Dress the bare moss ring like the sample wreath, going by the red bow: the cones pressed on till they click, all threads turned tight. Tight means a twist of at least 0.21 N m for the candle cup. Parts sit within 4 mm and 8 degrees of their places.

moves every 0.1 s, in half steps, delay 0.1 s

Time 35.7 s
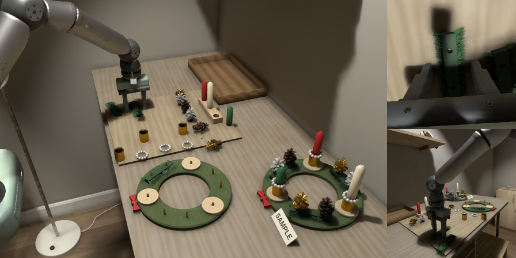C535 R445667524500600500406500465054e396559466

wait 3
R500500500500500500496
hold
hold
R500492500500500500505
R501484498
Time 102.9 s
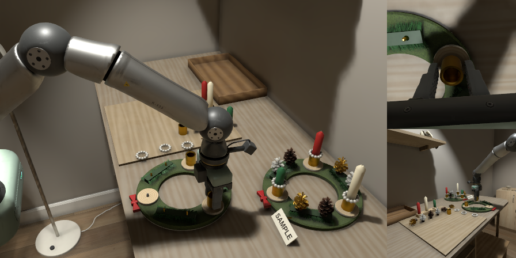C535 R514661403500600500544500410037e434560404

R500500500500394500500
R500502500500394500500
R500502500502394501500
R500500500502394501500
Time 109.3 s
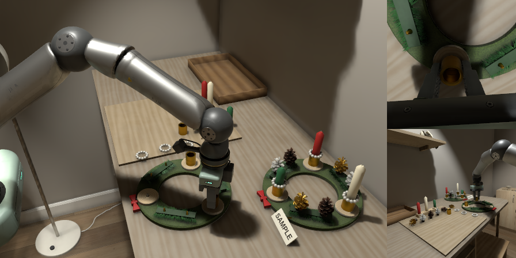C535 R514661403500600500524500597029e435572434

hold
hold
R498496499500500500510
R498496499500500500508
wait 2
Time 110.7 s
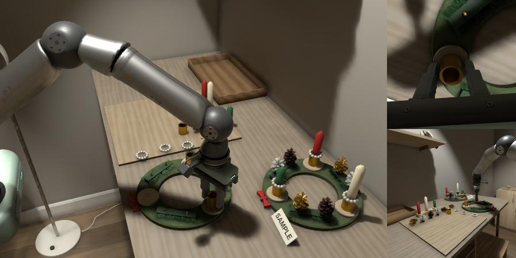C535 R514661403500600500420500561037e434567427

R500500500502392501500e499488477
R500500500502392501500
R500500500500394500500
R500500500500394500500
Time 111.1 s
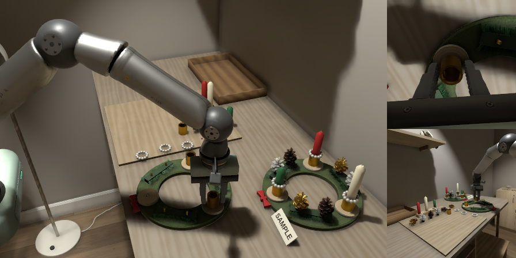C535 R514661403500600500402500482037e434564421

R500500500500394500500
R501500498500394500500
R500500500502394501500
R500500500502392501500
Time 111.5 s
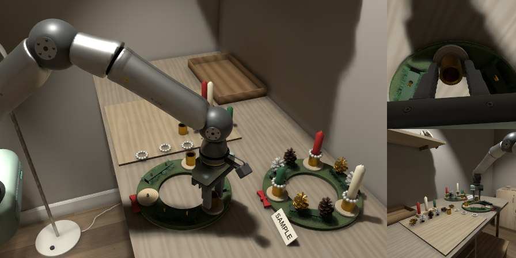C535 R514661403500600500446500416037e434561414

R500498500500392500500
R499498502500394500500
R500500500500394500500
R501502498500394500500
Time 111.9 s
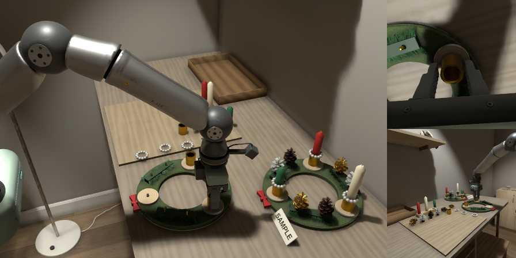C535 R514661403500600500525500403037e434560407

R500500500500394500500
R499500502500394500500
R500500500500394500500
R500502500500394500500
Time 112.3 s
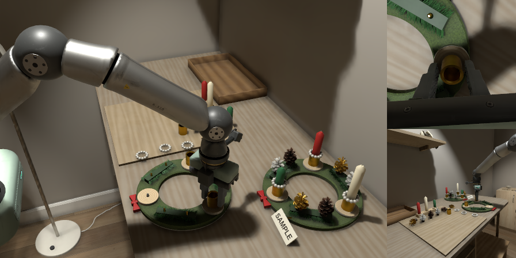C535 R514661403500600500588500452037e434560400

R500500500502394501500
R498500499500394500500
R501500498500394500500
R500500500500394500500
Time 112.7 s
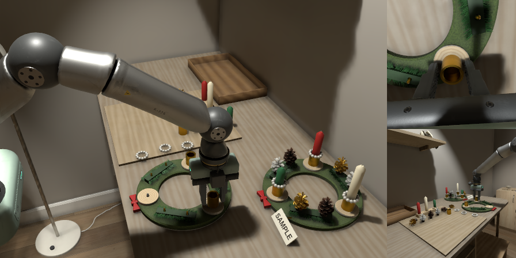C535 R514661403500600500595500531037e434561393

R500500500500392500500
R499500502500392500500
R500500500502394501500
R500500500502394501500
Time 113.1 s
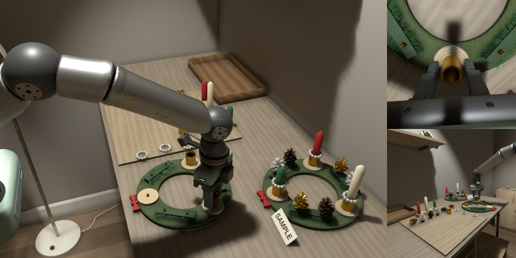C535 R514661404500600500541500591037e434563386

R500500500500414500500
R500500500500452500500
R500500500500480500500
hold
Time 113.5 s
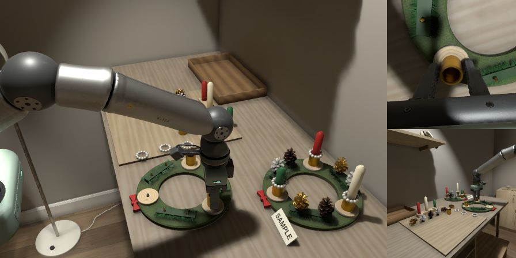C535 R514661403499600500490500599037e434565381

hold
R500500500500502500496
hold
R500500500500500500496
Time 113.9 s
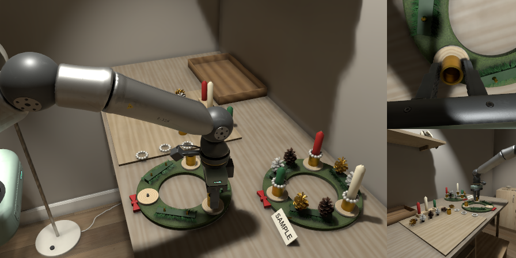C535 R514661403500600500489500599033e434565381

hold
R500500500500500500496
hold
R500500500500508500500
R500500500500546500500
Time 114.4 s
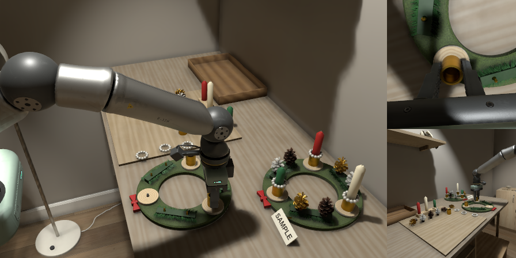C535 R514661403500600500489500599030e434565381

R500500500500586500500
R500500500500604500500
R500500500500608500500
R500500500500608500500
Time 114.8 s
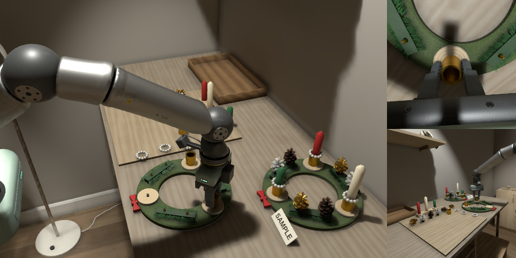C535 R514661403500600500552500585029e434563385

R500500500498608499500
R498500499498608499500
R498500499500608500500
R498500499499608502500
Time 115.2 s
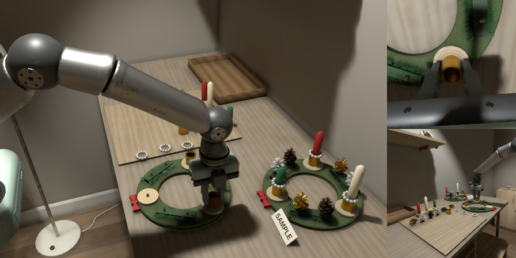C535 R514661403500600500598500519029e434561392

R498500499499606502500
R498500499499608502500
R498500499499608502500
R498500499499608502500
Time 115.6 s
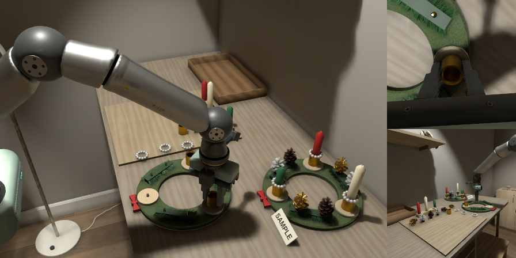C535 R514661403500600500580500441029e434560399

R498500499499608502500
R498500499499608502500
R498500499499608502500
R498500499500606500500
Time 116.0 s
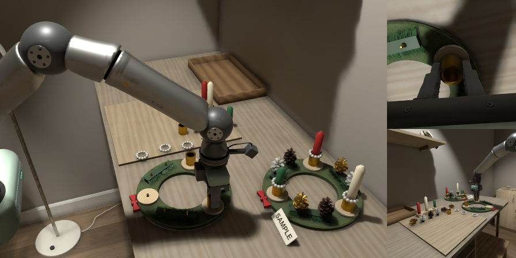C535 R514661403500600500510500401029e434560406

R498500499500606500500
R500500500499608502500
R500500500499608502500
R500500500500608500500
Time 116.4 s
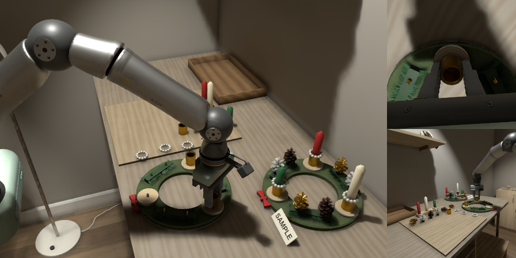C535 R514661403500600500434500425029e434561413

R500498500498608499500
R500498500497608501500
R500498500499608502500
R500498500500608500500
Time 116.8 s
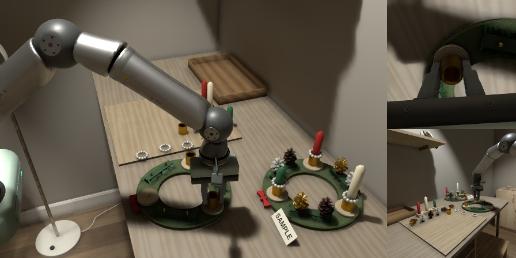C535 R514661403500600500400500498029e434563420

R500498500500608500500e500516537
R500498500500606500500
R500498500499606502500
R500498500499608502500
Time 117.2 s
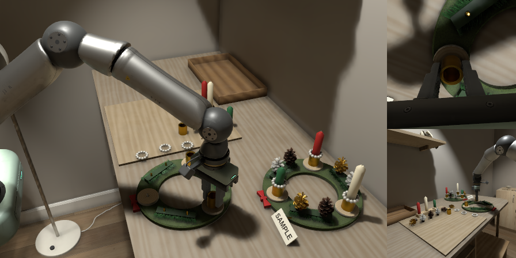C535 R514661403500600501431499572029e434566427

R500498500497608501500
R500498500497608501500
R500498500500600500500
R500498500500562500500
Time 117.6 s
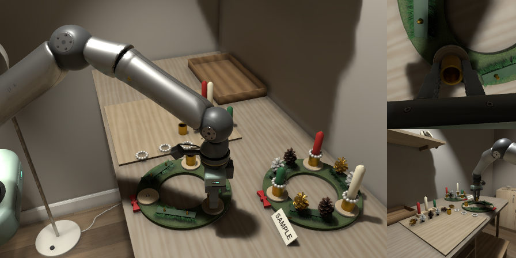C535 R514661403500600500506500600029e435571433

hold
hold
R500498500500500500500
hold
R500498500500500500510
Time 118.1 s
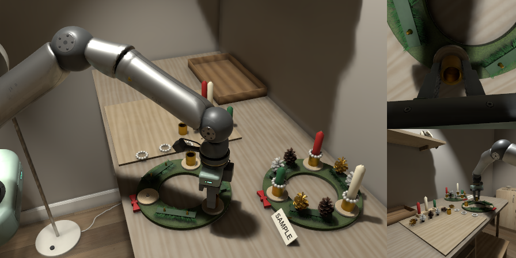C535 R514661403500600500524500597029e435572435

R500498500500500500508
hold
hold
R498502499500492500500
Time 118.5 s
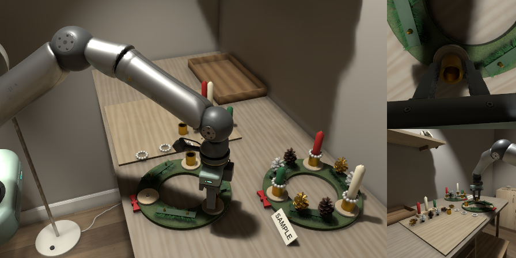C535 R514661403500600500524500597037e435572435

R498502499500454500500
R500500500500412500500
R501498498500394500500
R500500500500392500500
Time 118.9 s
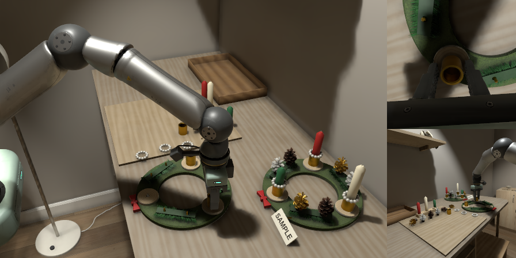C535 R514661403500600500479500598037e434570432

R500500500500392500500
R500500500500392500500
R500500500500392500500
R500500500500392500500
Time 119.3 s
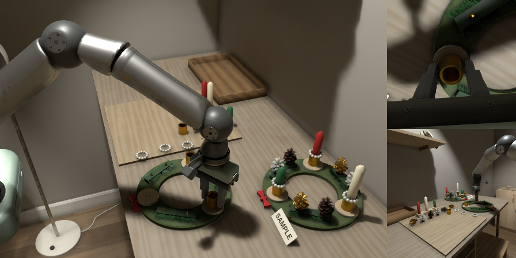C535 R514661403500600499413500550037e434566426

R500500500502392501500
R500498500502392501500
R500500500500392500500
R500500500500392500500e499492477
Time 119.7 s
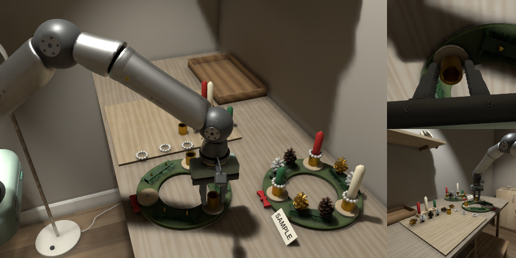C535 R514661403500600500405500469037e434563419

R500500500500392500500
R500500500500392500500
R500500500502392501500
R500500500502392501500
